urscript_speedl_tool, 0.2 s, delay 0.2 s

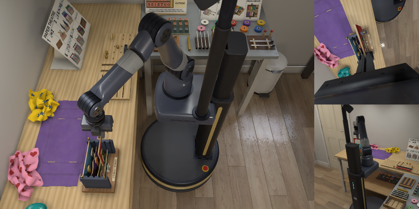R -223 969 504, -2 100 1, 100 2 -2, 3. Base. Camera 1293, 0 83 56, 100 0 0

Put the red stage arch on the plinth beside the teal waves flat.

speedl(in_tool([-0.018, 0.000, 0.050, 0.00, 0.00, 0.00]), a=5)
rq_move(255)
set_base([0.000, 0.000, 0.00])
